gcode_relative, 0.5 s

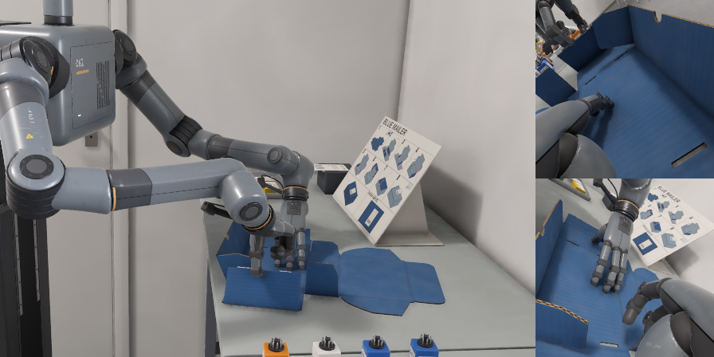R 575 -155 73, 5 12 -99, 40 91 13, 35, tips 17 9 114, 27 78 110, 6 44 75, -13 40 67. L 570 97 -5, 1 3 -100, -13 99 3, 96, tips 20 38 106, 33 -137 101, 6 -148 102, -21 -140 101. Base. Camera 764 -1369 600, -16 95 -27, 98 18 5

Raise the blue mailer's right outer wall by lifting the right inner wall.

T1 G91 G1 X-10.8 Y-32.5 Z-12.9 A8.4 B-4.2 C21.8 S31.0
T1 M100 (index) -1.6 -8.4 -0.1
